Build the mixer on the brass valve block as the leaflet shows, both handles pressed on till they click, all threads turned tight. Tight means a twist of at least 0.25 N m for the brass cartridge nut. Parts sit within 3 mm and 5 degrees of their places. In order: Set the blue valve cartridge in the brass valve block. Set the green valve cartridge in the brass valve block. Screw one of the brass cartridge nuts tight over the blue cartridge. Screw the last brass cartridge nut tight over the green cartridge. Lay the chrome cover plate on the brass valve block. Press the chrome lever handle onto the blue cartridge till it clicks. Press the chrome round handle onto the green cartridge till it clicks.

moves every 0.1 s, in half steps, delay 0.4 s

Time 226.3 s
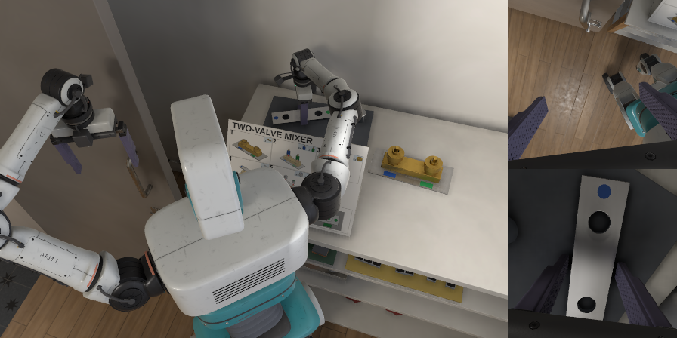C554 R517829543500600500493500600056e542745474 L392724418500600500600500509128e358681355

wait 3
R500478500
R502450499
R513422491500502500500
R528410478500506500500
R556420459500510500500
R577440441500514500500e596468448
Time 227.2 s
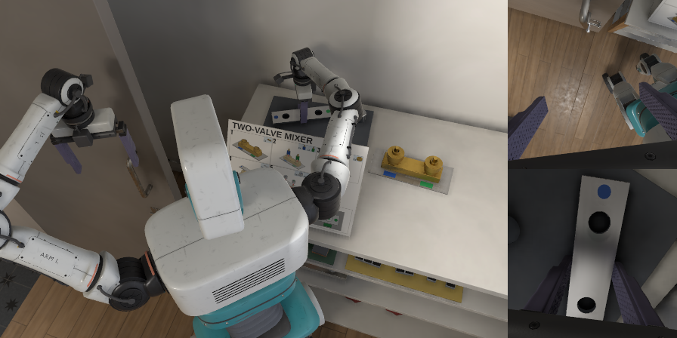C554 R517826543500600500493500600055e542744474 L392724418500600500600500509128e358681354

R593462429499516502500
R598476424498516501500
R602486423498518499500
R602486423498518499500
R601486423498516501500
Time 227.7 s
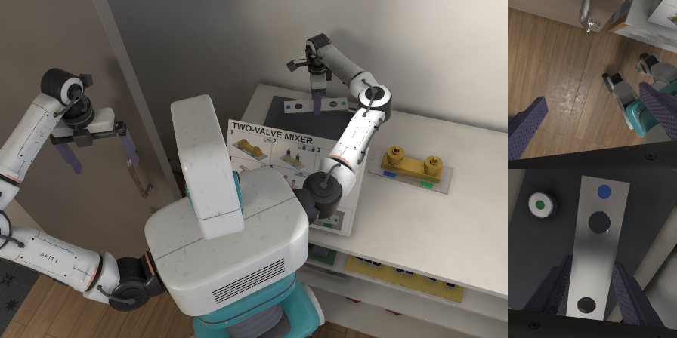C554 R531807533500600501501499600055e560735466 L392724418500600500600500509128e358681355

R600486425498516499500
R600486425498518499500
R600486425500518500500
R602486425500518500500e532530415
R602486425498516499500e522534421
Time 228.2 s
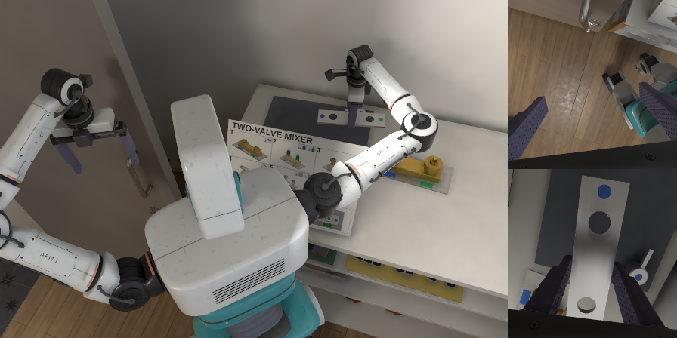C554 R558803512499600501517500598055e583737443 L392724418500600500600500509128e358681355

R598490426498514499500e516528430
R593496429498512499500e512514429
R580504438498510499500e509500442
R562512454
R536524474
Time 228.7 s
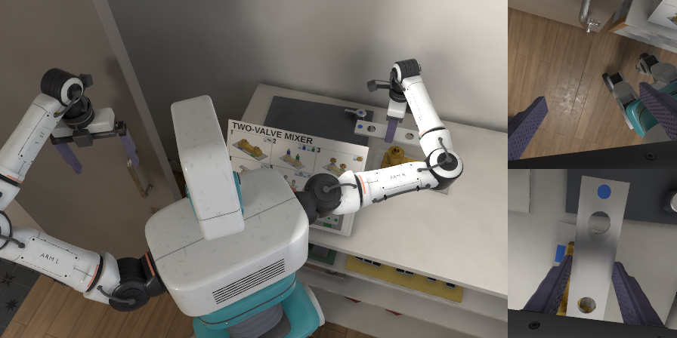C554 R586799491499600501533500594055e594745419 L392724418500600500600500509128e358681355

R515528489
R505518497
R500506500
hold
hold
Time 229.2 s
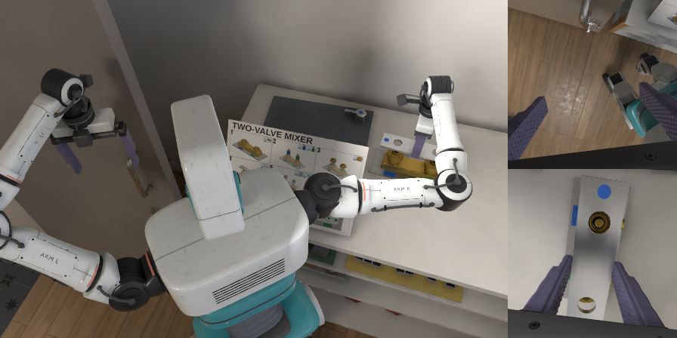C554 R603803478499600500538500592055e596747405 L392724417500600500600500509128e358681355

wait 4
R498496501
hold
R500498500
hold
R501502498
R501508498501502498500
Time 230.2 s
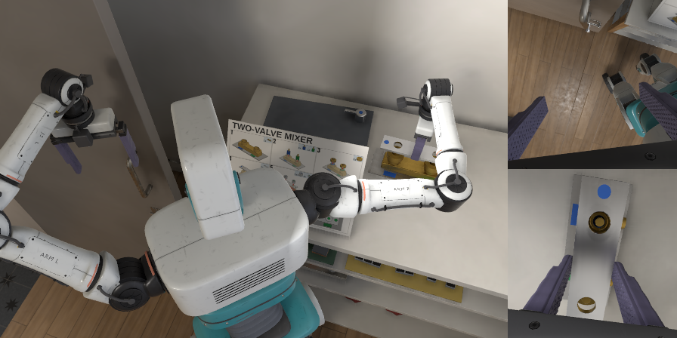C554 R603805478499600500538500592055e596747404 L392724418500600500600500509128e358681355

R500514500
R500520500
R500522500
R500520500
R498518499
R500516500e499508502
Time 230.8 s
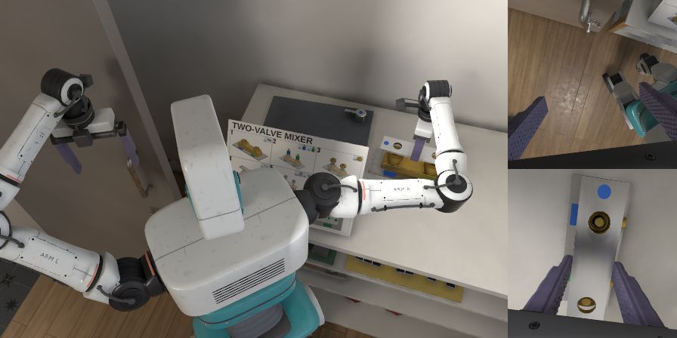C554 R603806478500600500539500592055e596747404 L392724418500600500600500509128e358681355

R500510500
R500504500
hold
hold
R500498500
